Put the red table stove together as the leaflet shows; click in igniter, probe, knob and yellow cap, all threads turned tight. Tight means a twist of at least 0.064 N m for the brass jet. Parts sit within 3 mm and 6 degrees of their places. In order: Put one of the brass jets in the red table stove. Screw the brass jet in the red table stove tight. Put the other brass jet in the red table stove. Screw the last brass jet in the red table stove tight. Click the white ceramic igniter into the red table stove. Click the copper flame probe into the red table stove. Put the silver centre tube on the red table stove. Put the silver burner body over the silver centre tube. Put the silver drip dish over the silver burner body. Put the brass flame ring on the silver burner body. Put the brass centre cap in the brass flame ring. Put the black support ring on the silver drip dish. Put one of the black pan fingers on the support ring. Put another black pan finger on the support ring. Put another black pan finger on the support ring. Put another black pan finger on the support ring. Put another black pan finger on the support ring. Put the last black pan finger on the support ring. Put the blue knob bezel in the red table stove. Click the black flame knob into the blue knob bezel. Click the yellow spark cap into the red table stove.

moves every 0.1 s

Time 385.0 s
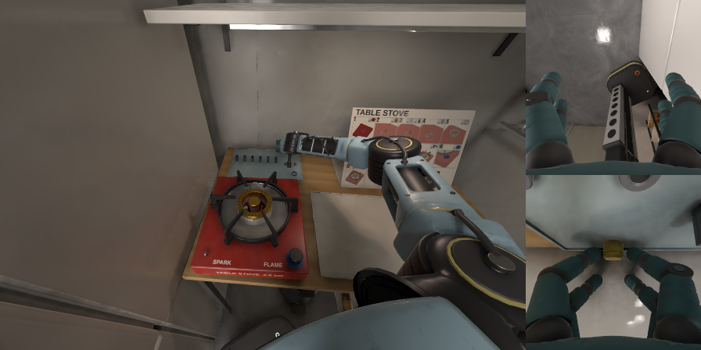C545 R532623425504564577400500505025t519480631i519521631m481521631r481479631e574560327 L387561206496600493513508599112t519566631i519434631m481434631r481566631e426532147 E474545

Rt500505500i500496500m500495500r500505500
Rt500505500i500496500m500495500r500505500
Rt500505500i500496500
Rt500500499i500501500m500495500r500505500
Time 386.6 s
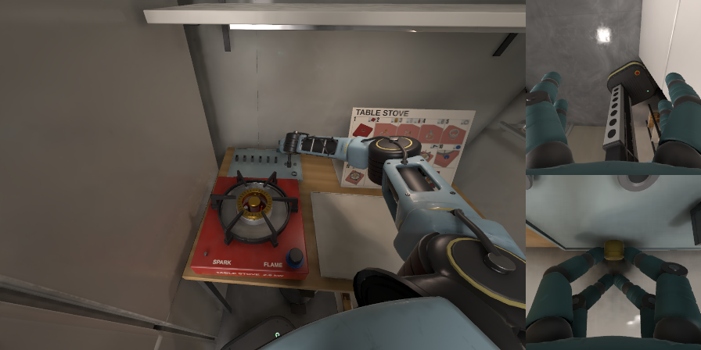C545 R532623425504564577400500505017t519484631i519518631m481506631r481494631e574560327 L387561206496600493513508599112t519566631i519434631m481434631r481566631e426532147 E474545

Rm500478487
Rt500514494i500478491m500477487r500523487
hold
hold
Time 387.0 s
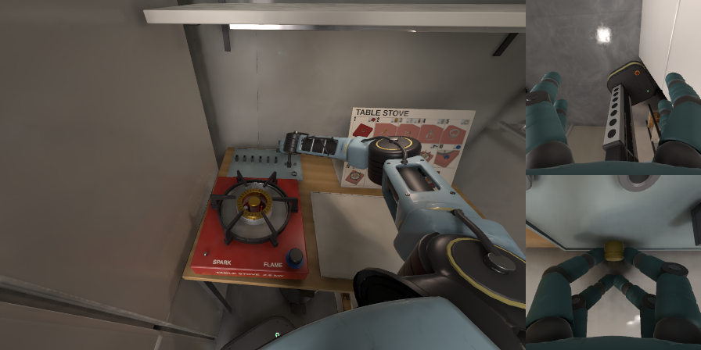C545 R532623425504564577400500505015t519485630i519517631m481505631r481495631e574560327 L387561206496600493513508599112t519566631i519434631m481434631r481566631e426532147 E474545

hold
R502497494
R502496488500499500500
R503495483500495500500
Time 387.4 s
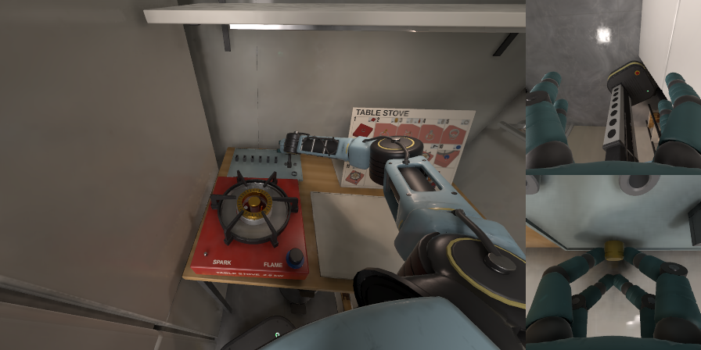C545 R532623424504564577400500505015t519485630i519517631m481505631r481495631e575559326 L387561206496600493513508599112t519566631i519434631m481434631r481566631e426532147 E474545

R503497481500489500500
R504498482500485500500
R504499483500483500500
R503499484500482500500
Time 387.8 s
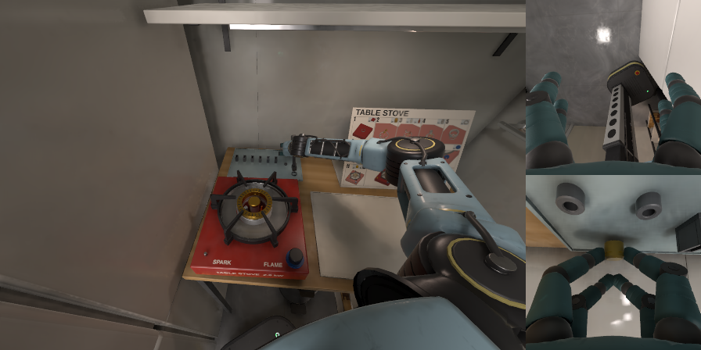C545 R533622419495564577400500494015t519485630i519517631m481505631r481495631e583558323 L387561206496600493513508599112t519566631i519434631m481434631r481566631e426532147 E474545

R503500484500482500500
R503501485500484501500
R503502486500487501500
R502503489500491500500
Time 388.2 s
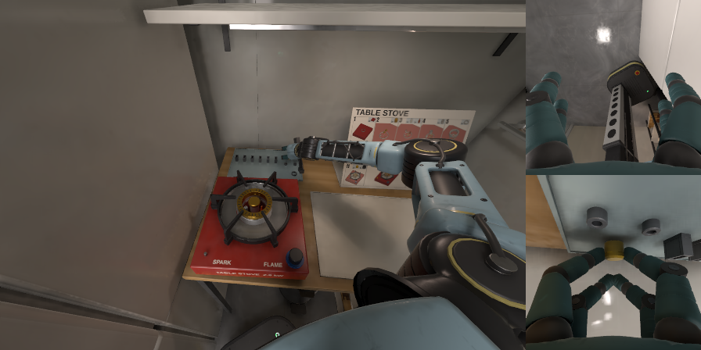C545 R533622414480563575403500475015t519485630i519517631m481505631r481495631e590557320 L387561206496600493513508599112t519566631i519434631m481434631r481566631e425532147 E474545

R501503493500495500500t500510497i500483493m500483491r500518491
Rt500503499i500494498m500494497r500506497
Rt500499500i500501500m500501500r500499500
Rt500497500i500503500m500503500r500497500
